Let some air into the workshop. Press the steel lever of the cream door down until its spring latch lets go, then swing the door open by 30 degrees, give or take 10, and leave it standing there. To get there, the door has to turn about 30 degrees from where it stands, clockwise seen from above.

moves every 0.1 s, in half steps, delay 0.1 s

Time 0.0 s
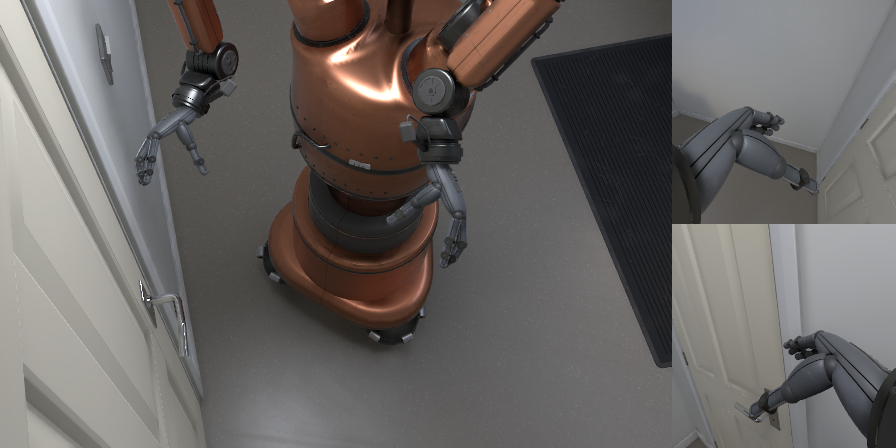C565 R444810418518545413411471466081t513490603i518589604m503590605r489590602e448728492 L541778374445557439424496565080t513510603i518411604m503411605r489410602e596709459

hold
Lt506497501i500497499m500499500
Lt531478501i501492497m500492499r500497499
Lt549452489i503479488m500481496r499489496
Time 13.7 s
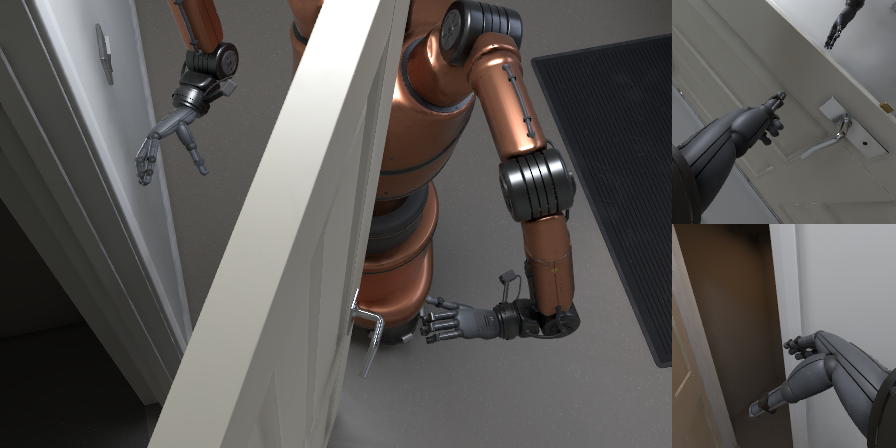C565 R444810418518545413411471466081t513490603i518589604m503590605r489590602e448728492 L556851365426567494565574519000t554420567i519433588m504429593r489434589e585773395

hold
hold
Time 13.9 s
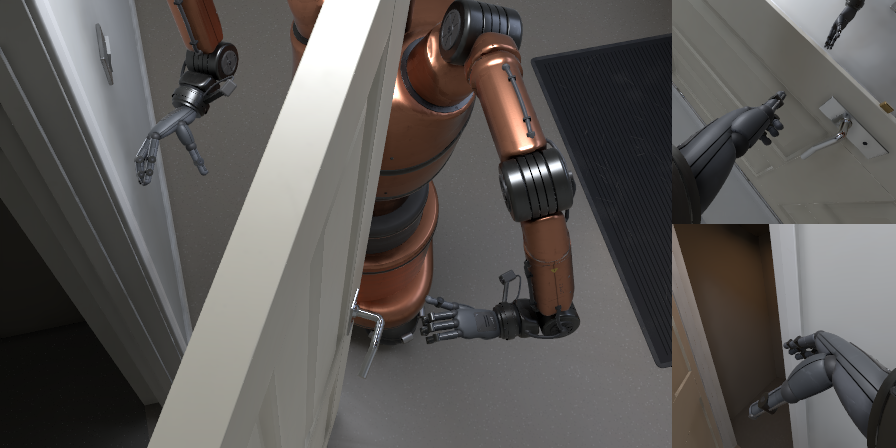C565 R444810418518545413411471466081t513490603i518589604m503590605r489590602e448728492 L555851365426567494565574519000t554420567i519433588m504429593r489434589e585773395

hold
hold
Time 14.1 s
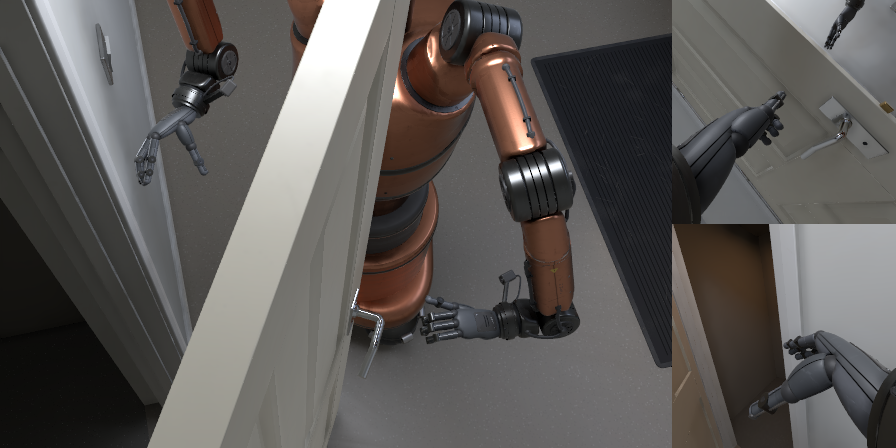C565 R444810418518545413411471466081t513490603i518589604m503590605r489590602e448728492 L555851365426567494565574519000t554420567i519433588m504429593r489434589e585773395

done
